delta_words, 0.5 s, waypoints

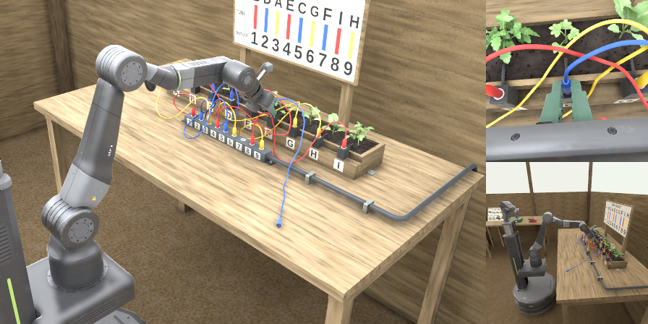R 118 759 1654, 48 72 50, 72 0 -69, 10. Base. Camera 866, 2 50 87, 100 -4 0

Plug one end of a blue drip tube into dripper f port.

R up 1 near 1 tipaway 0 open 14 B500500500
